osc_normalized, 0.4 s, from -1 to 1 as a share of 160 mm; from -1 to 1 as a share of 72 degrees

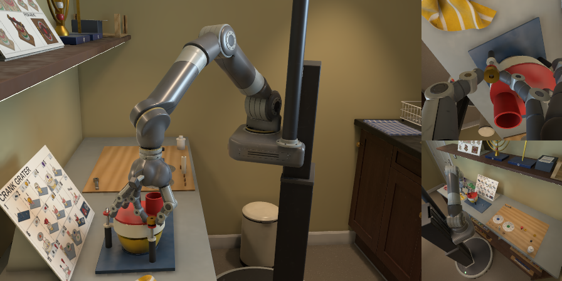R 271 613 156, 1 -1 -100, 99 -11 1, 24, tips 0 -25 176, 30 107 170, 0 22 178, -30 107 170. Base. Camera -135 1534 672, 24 -93 -28, -96 -26 3

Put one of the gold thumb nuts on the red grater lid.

[-0.003, 0.004, -0.012, -0.067, -0.017, 0.075, 0.57, 0.000, -0.044, 0.001, 0.000, -0.005, 0.007, 0.000, 0.058, 0.008, 0.000, -0.011, 0.013, 0.000, 0.000, 0.000]
